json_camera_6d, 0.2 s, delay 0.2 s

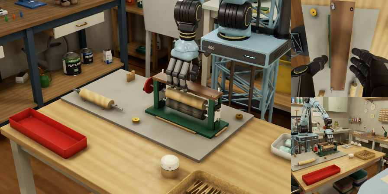R 160 -64 1703, 2 89 46, -65 36 -67, 70, tips 0 -48 176, 30 45 178, 0 45 178, -30 45 178. Base. Camera 936, -2 -88 -47
{"arm": {"position": [0.160, -0.064, 1.703], "rotation": [0.759, 0.290, -0.583, -0.651, 0.363, -0.667], "gripper": 0.070, "thumb": [0.000, -0.048, 0.176], "index": [0.030, 0.045, 0.178], "middle": [0.000, 0.045, 0.178], "ring": [-0.030, 0.045, 0.178]}, "base": [0.000, 0.000, 0.000]}

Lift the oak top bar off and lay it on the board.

{"arm": {"position": [0.161, -0.056, 1.707], "rotation": [0.761, 0.290, -0.580, -0.648, 0.362, -0.670], "gripper": 0.070, "thumb": [0.000, -0.048, 0.176], "index": [0.030, 0.045, 0.178], "middle": [0.000, 0.045, 0.178], "ring": [-0.030, 0.046, 0.178]}, "base": [0.000, 0.000, 0.000]}
